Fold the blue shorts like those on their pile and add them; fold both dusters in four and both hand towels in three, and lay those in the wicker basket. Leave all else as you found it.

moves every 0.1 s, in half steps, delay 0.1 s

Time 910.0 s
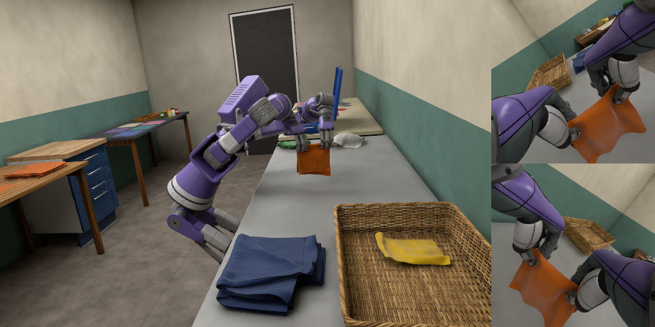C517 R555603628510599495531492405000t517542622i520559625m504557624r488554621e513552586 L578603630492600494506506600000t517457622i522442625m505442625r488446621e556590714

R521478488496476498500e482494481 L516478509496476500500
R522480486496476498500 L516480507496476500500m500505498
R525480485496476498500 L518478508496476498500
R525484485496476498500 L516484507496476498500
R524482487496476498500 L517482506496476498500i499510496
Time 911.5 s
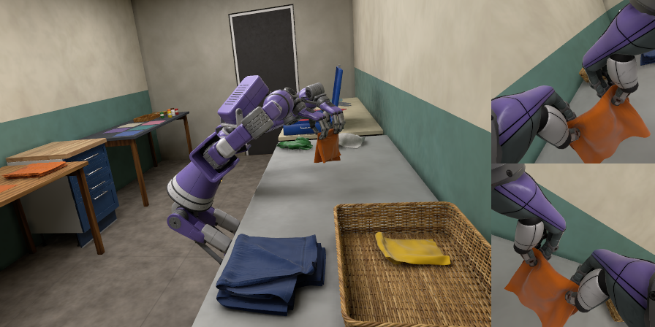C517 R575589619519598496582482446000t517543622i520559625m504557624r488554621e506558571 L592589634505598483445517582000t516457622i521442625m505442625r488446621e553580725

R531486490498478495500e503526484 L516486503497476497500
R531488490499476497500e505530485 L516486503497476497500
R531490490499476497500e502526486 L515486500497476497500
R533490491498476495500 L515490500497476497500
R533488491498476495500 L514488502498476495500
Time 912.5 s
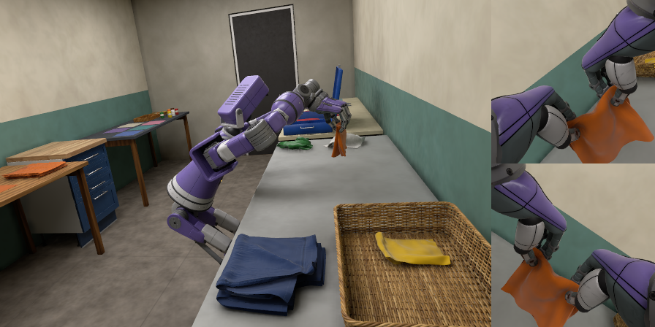C517 R593582614526597502596475487000t517543622i520559625m504557624r488554621e508570565 L601582636520597485416525548000t515457622i521442625m505442625r488446621e551573721

R523496493499486497500 L509494500499486497500
R515496496499490497500 L506496501499490497500
R510496498499494497500 L504498500
L503500499501496498500
R502500501500498500500
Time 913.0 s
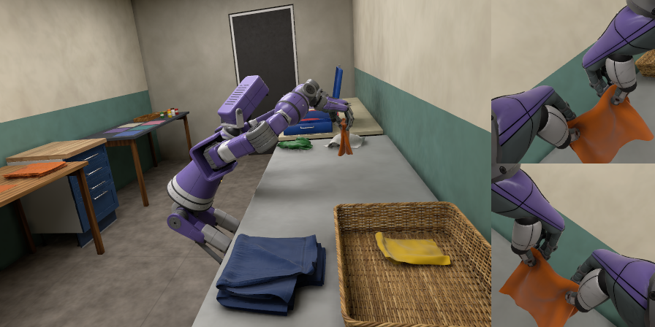C517 R597581613527596503596473496000t517543622i520559625m504557624r488554621e509571565 L603581635523596485413527541000t515457622i521443625m505442625r488446621e551572720

L500500500500500500500
hold
hold
hold
hold
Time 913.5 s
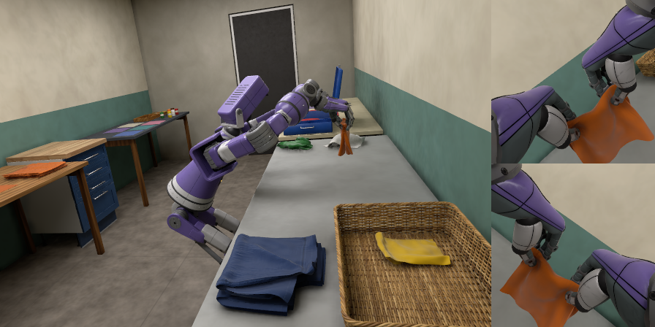C517 R597581613527596503596473496000t517543622i520559625m504557624r488554621e509571565 L603581635523596486413527540000t515457622i521443625m505442625r488446621e551571719

hold
hold
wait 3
B500498500
B500495500
B500492500
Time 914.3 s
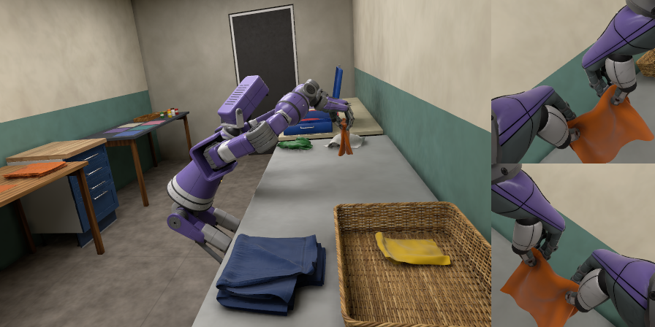C517 R597581613527596503596473496000t517543622i520559625m504557624r488554621e509571565 L603581635523596486413527540000t515457622i521443625m504442625r488446621e551571719

B501490500
B501488500
B501486500
B501483500
B501480500
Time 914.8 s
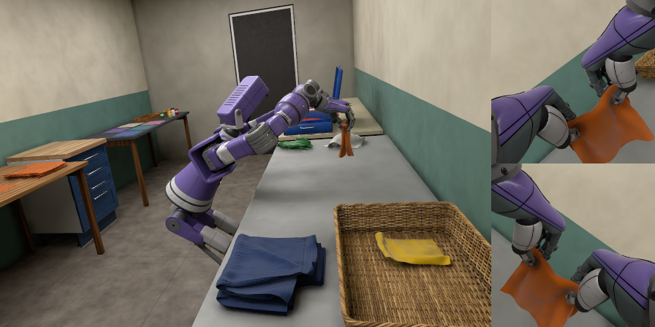C517 R596581607527596503596473496000t517543622i520559625m504557624r488554621e508571559 L602581629523596486413527540000t515457622i521443625m505442625r488446621e550571714

B502479500
B502476500
B502474500
B502472501
B502470501
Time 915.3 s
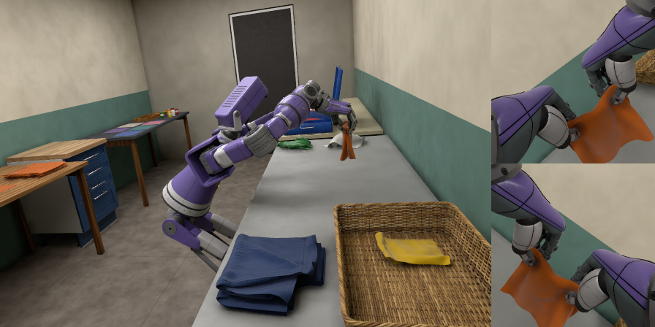C517 R595581594527596503596473496000t517543622i520559625m504557624r488554621e507571548 L601581617523596486413527541000t515457622i521443625m505442625r488446621e549571702

B502469500
B502467500
B502466500
B502464500
B503463500
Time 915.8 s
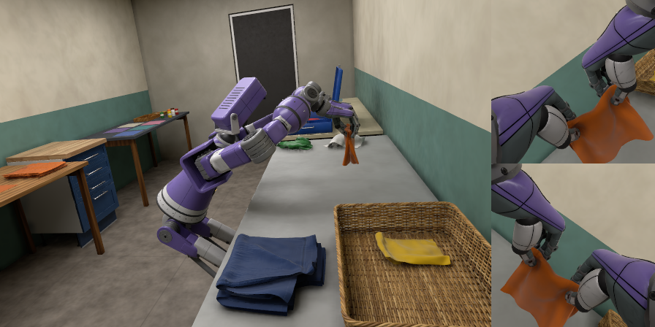C517 R593581578527596503596473496000t517543622i520559625m504557624r488554621e505571531 L598581600523596486413527540000t515457622i521443625m505442625r488446621e547571686

B503462500
B503462500
B503460501
B503459501
B502460500
